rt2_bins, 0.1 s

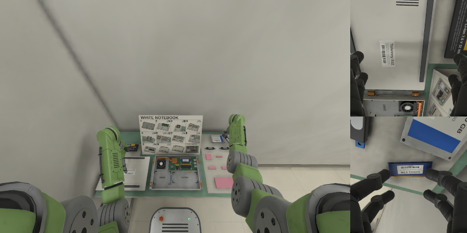R 610 -439 29, 10 -24 -97, 92 38 0, 49, tips 19 -34 146, 18 31 145, -18 31 146, -18 -31 146. L 408 303 117, 0 0 -100, 100 0 0, 126, tips 18 74 147, 18 -74 147, -18 -74 147, -18 74 147. Base. Camera 115 0 822, 68 0 -74, 0 -100 0

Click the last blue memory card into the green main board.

0 128 128 128 128 128 128 130 128 128 128 128 128 128 128 128 128 128 128 128 128 128 128 128 128 128 0 128 128 128 128 128 128 128 128 128 128 128 128 128 128 128
